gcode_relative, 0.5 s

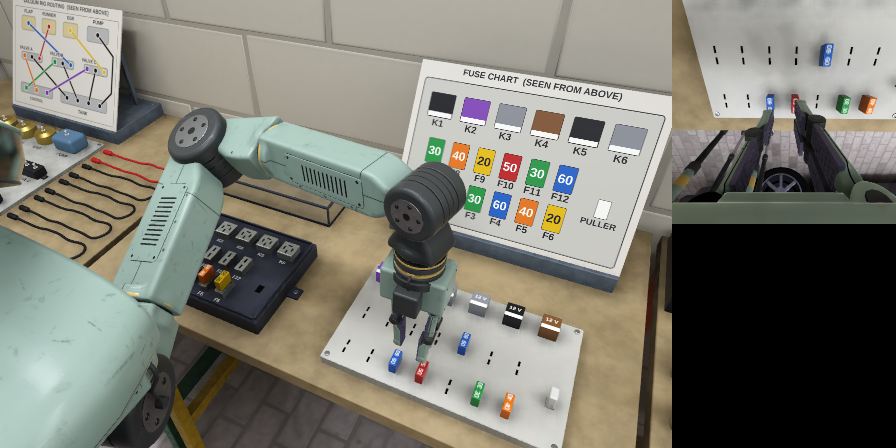R 500 -275 82, -1 0 -100, 2 -100 0, 26. Base. Camera 80 -411 675, 65 39 -65, 47 -88 -5

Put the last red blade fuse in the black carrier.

G91 G1 X-2.4 Y-13.9 Z-27.5 A0.4 B0.1 C0.0 S26.1
